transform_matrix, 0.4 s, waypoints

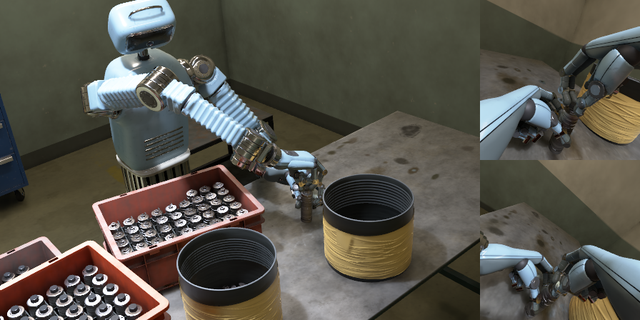R 641 142 917, 0 0 -100, 27 96 0, 9, tips 16 76 127, 25 101 128, 7 102 127, -9 63 62, -21 62 55. L 638 147 855, 71 -47 -53, -51 -86 8, 30, tips 16 -61 127, 26 -107 127, 6 -108 127, -10 -64 58, -22 -63 51. Camera 1718 -819 1793, -72 50 -47, 61 79 -10
right matrix: -0.963 0.268 0.000 0.641 0.268 0.963 0.002 0.142 0.001 0.002 -1.000 0.917; gripper: 0.009; thumb: 0.016 0.076 0.127; index: 0.025 0.101 0.128; middle: 0.007 0.102 0.127; ring: -0.009 0.063 0.062; little: -0.021 0.062 0.055
left matrix: 0.495 -0.506 0.707 0.638 -0.213 -0.859 -0.465 0.147 0.842 0.080 -0.533 0.855; gripper: 0.030; thumb: 0.016 -0.061 0.127; index: 0.026 -0.107 0.127; middle: 0.006 -0.108 0.127; ring: -0.010 -0.064 0.058; little: -0.022 -0.063 0.051

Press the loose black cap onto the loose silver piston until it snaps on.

right matrix: -0.963 0.268 -0.001 0.642 0.268 0.963 0.001 0.141 0.001 0.001 -1.000 0.914; gripper: 0.000; thumb: 0.016 0.079 0.126; index: 0.025 0.100 0.127; middle: 0.007 0.100 0.127; ring: -0.010 0.064 0.062; little: -0.020 0.061 0.055
left matrix: 0.496 -0.505 0.706 0.638 -0.212 -0.859 -0.465 0.148 0.842 0.081 -0.533 0.855; gripper: 0.015; thumb: 0.016 -0.065 0.128; index: 0.025 -0.104 0.126; middle: 0.007 -0.105 0.127; ring: -0.010 -0.065 0.058; little: -0.021 -0.063 0.051
